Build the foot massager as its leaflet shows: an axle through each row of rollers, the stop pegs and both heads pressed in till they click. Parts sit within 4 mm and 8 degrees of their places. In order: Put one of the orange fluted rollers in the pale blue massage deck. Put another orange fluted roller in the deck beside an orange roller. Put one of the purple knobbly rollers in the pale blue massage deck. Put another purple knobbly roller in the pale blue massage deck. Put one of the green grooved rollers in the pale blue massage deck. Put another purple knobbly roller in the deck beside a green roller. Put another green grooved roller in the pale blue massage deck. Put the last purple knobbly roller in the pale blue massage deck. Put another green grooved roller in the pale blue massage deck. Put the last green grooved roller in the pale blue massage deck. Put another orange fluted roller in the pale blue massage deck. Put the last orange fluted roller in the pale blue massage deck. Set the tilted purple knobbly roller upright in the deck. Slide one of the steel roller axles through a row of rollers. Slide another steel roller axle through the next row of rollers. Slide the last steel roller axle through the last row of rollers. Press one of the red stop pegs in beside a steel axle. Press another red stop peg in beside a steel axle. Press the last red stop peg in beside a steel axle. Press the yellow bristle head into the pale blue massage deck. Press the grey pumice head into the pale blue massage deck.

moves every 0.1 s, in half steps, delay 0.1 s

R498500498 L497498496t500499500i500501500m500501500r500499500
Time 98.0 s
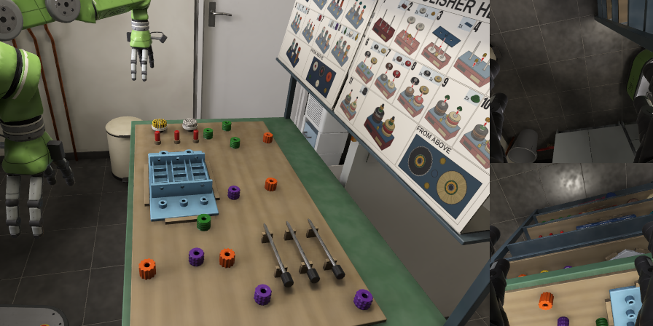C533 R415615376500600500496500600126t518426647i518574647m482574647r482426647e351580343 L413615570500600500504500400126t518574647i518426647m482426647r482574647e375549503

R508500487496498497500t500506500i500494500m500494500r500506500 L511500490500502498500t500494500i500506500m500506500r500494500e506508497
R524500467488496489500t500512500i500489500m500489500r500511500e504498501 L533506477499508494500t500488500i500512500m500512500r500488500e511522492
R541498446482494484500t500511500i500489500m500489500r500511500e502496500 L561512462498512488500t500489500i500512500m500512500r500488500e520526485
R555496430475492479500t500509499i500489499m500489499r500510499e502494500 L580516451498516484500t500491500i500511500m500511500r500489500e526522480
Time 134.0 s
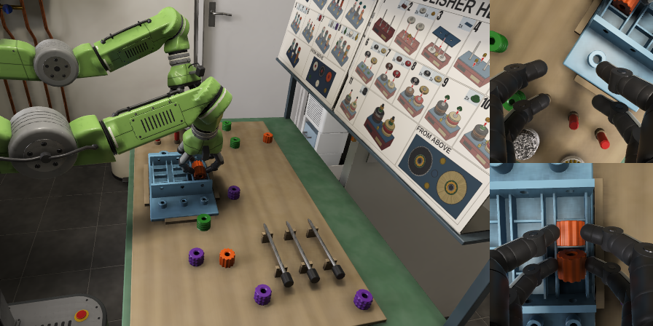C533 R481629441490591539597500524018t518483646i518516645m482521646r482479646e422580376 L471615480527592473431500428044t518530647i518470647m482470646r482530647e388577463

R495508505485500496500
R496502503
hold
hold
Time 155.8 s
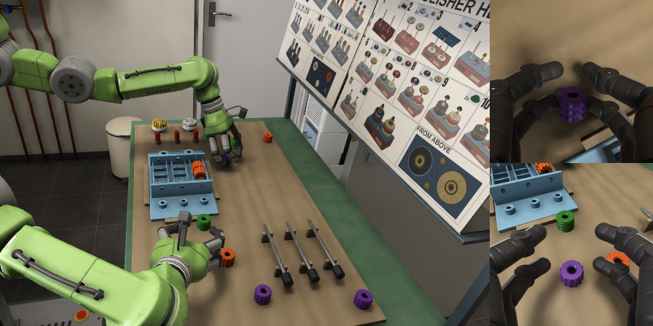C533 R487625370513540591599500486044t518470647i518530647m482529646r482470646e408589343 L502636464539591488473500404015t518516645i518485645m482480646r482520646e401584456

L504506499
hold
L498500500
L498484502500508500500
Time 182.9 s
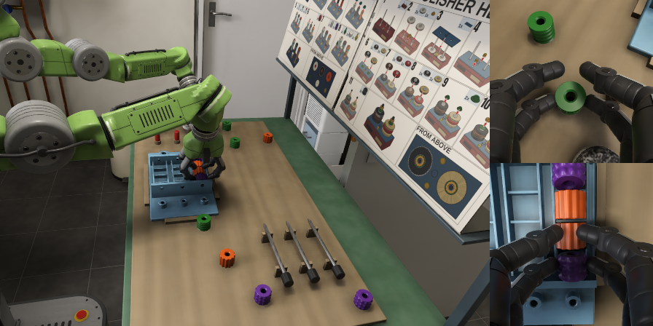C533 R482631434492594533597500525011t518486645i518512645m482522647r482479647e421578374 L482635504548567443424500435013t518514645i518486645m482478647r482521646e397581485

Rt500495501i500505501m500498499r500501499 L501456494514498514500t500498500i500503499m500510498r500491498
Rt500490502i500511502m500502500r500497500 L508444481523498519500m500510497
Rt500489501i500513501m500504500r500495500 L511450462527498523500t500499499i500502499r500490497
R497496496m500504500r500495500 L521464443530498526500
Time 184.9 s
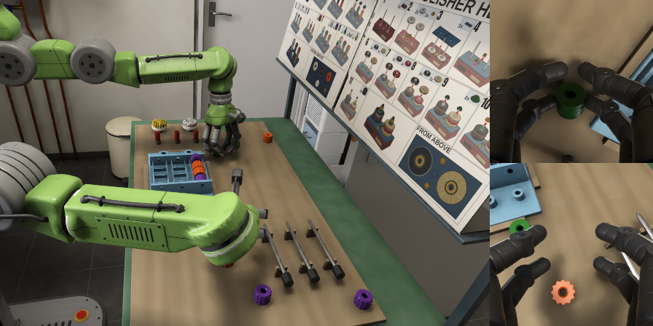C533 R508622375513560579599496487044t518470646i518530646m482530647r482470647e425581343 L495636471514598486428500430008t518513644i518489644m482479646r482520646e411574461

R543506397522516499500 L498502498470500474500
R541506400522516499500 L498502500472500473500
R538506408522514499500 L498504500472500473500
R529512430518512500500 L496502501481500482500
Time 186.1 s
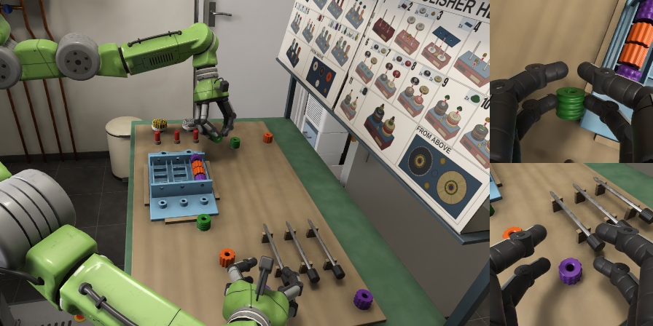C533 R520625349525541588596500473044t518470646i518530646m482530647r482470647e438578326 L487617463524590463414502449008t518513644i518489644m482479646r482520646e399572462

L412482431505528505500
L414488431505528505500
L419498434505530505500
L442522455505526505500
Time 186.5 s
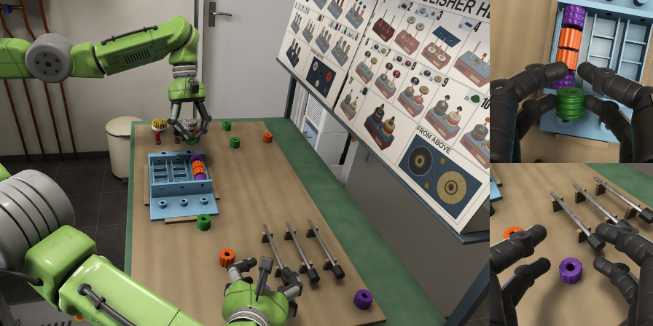C533 R520625349525541588596500473044t518470646i518530646m482530647r482470647e438578326 L470615449515592464406502466008t518513644i518489644m482479646r482520646e387574455

L469542478503522506500
L489536493
hold
hold
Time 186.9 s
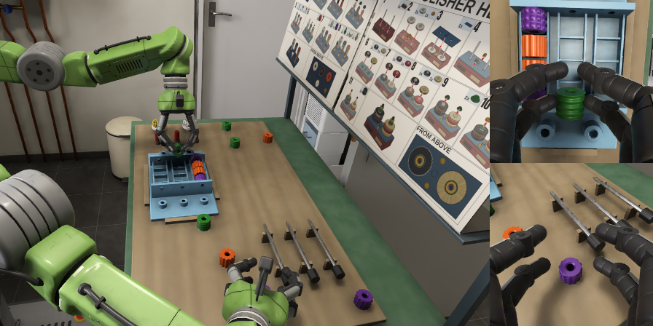C533 R521625349525541588596500473044t518470646i518530646m482530647r482470647e438578326 L467621446509593464403500475008t518513644i518489644m482479646r482520646e386577454

hold
hold
hold
R497498504 L498500502
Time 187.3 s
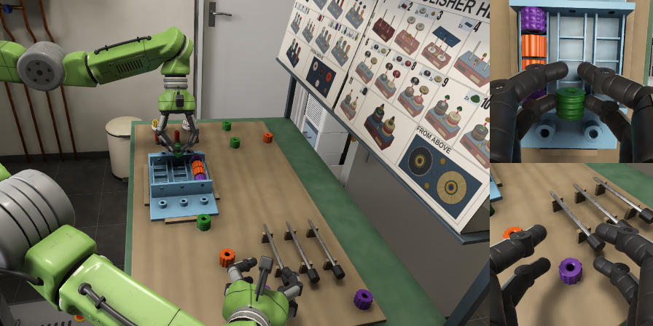C533 R520625349525541588596499473044t518470646i518530646m482530647r482470647e438578326 L466621446509593464403500475008t518513644i518489644m482479646r482520646e386577454

L499500504
R497498504
hold
hold
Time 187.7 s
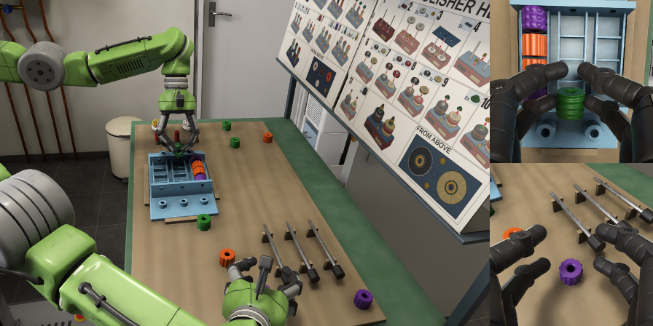C533 R520625349525541588596500473044t518470646i518530646m482530647r482470647e437578327 L466621446509593464403500475008t518513644i518489644m482479646r482520646e386577454

hold
hold
R498498502
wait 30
R497508504502500500500i500499500m500499500r500501500 L497506494512502502500m500509498r500492498
R497520506t500503500i500495499m500494499r500506499 L498514488525502505500t500501501i500499501m500508498
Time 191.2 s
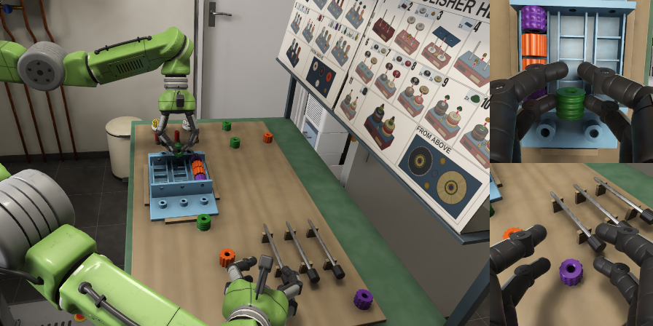C533 R520625349525541588596500473044t518470646i518530646m482530647r482470647e437578327 L466621446509593464403500475008t518513644i518489644m482479646r482520646e386577454

R497530508t500501500i500499500m500499500r500501500 L500520488521500505500r500493498
R499532508 L499520496i500498501m500507498r500493498
R499530508 L497520504
R499526508t500502500i500498500m500497500r500503500 L495518509t500501500r500494498
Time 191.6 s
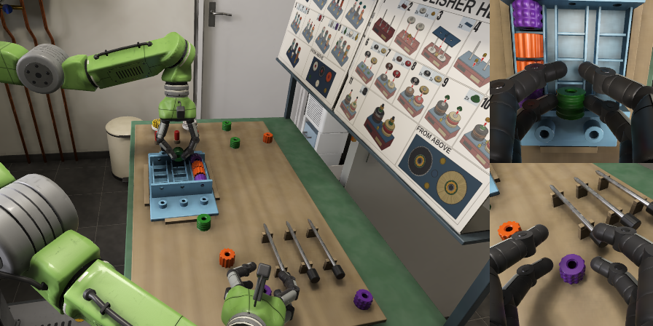C533 R520632351525540588596500473041t518471646i518528646m482528647r482472647e439580327 L467625444506597475403500476010t518514645i518488645m482479647r482520647e387578451

R499518506t500508500i500492500m500491500r500509500 L495518509498500498500i500499500m500506498
R499512504t500511500i500489500m500488500r500512500 L497516506494500497500
Rt500511500i500489500m500488500r500511500 L495514505489500495500
Rt500499500i500499500m500498499r500502499 L495512505485500496500
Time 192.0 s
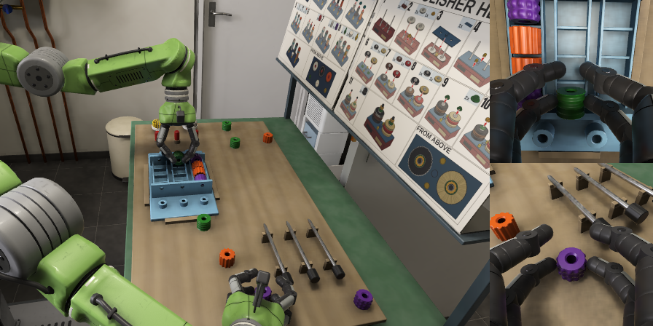C533 R521635352525540588596500473025t518480646i518521646m482522647r482478647e440581327 L466629445507596472403500476012t518514645i518487645m482479646r482521647e386580452

Rt500498500i500500499m500497498r500504498e492514503 Le505536507
Rt500497499e494514503
Rm500496498
L498500502
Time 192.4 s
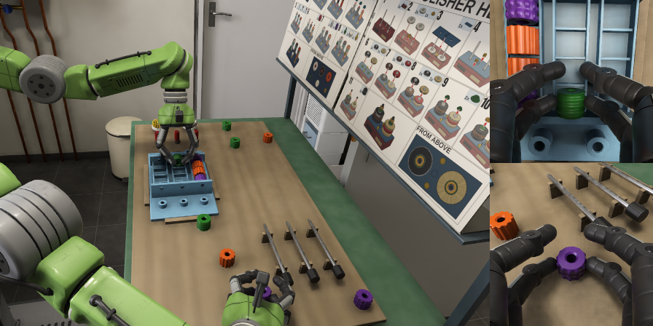C533 R521635352525540588596500473023t518480646i518519646m482522647r482478647e439583327 L466630446509594467403500476012t518515645i518487645m482479646r482521647e386585453

R496498501
hold
hold
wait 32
R497476508492500503500t500501500i500499499m500494498r500506498 Li500499500
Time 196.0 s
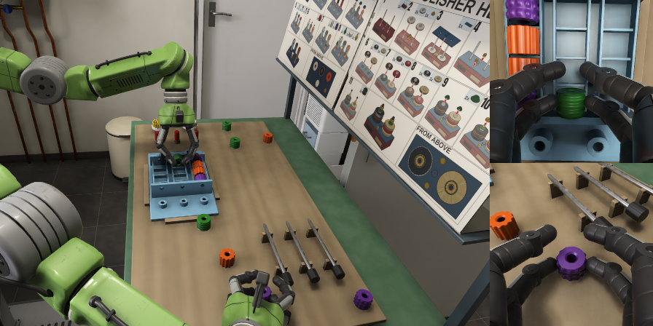C533 R521635352525540588596500473023t518480645i518519645m482522646r482478647e439583327 L466630446509594467403500476012t518515645i518487645m482479646r482521647e386585453

R494456519483500506500t500502500i500497499m500493498r500507498 Lt500503501i500496501m500503499r500497499
R489456554473500508500m500493498 Lt500508501i500491501m500498500r500502499
R479472587469500508500r500507498 Lt500511501i500488501m500494500r500505500
R476486606469500508500m500493498 L498498502t500509501i500490501r500505500
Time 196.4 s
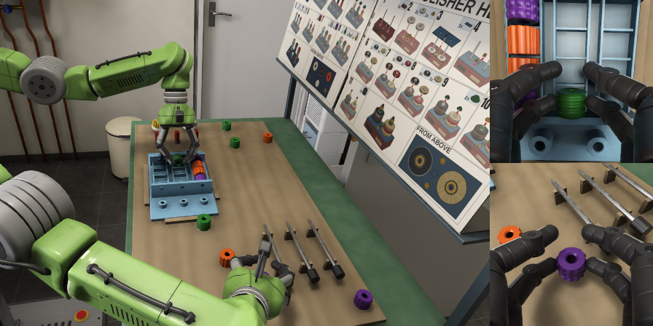C533 R519629358523553581596500472019t518481645i518517645m482522646r482478646e434583332 L466630446508594467403500476022t518519646i518482646m482479646r482522646e386585453

R476492610469500508500 L498492502498500500500m500494501
R478496610469498508500 L498470500494494497500m500494501
R478494608469498508500 L499448506489488491500m500497500
R476494608471500508500e491498556 L506444529482480486500m500500499
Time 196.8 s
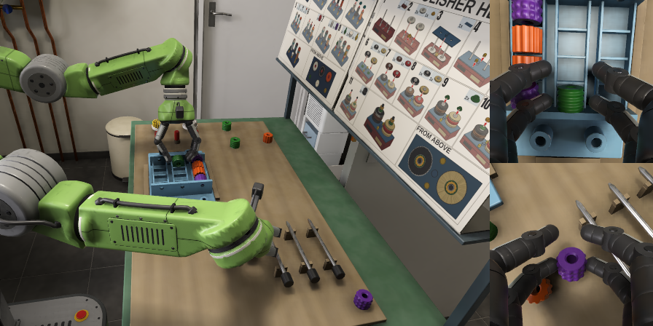C533 R515629383519574565596500473019t518482645i518516645m482522646r482478646e425584349 L466625446512593464404502472037t518526647i518474646m482472647r482526646e385583453

R474496608469500510500 L516458558478476483500t500503500i500497500m500499500r500503500
R476496610469500510500 L526480587476474483500t500504500i500496500m500498500
R481494612469500508500 L532496603476474483500r500503500
R478502610467500508500 L535506610478474483500
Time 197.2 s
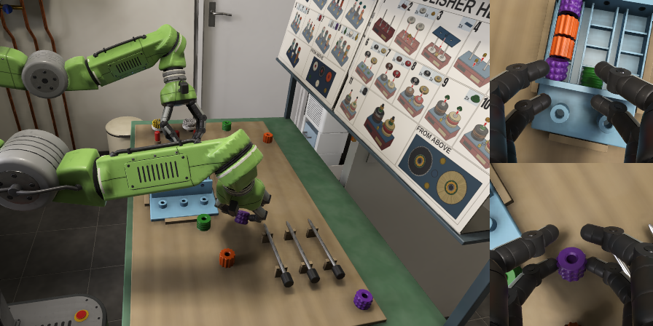C533 R510628402514586550596500472019t518482645i518516645m482522646r482478646e425582357 L471619459527585454410506457042t518529647i518471646m482471646r482529646e384583457

R479508602467500508500 L535508610477474481500
R483524569473500508500 L535508608477474481500
R490536534479500507500 L532508607480472483500
R495532509488500504500 L532506607480472483500
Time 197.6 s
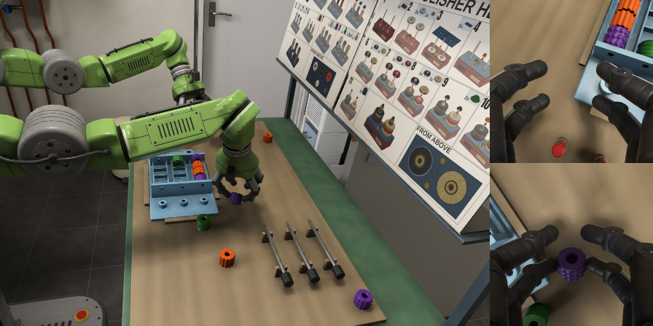C533 R507634419508595529596500472019t518482645i518516645m482522646r482478646e430577371 L480621484548570447421507438044t518530647i518470646m482470646r482530646e389585470

R498516500 L534506604479472481500
R498506500506498497500 L534506604479472481500
R498502502514500496500 L534508604478472483500
R501502504518500496500 L534508604480472483500
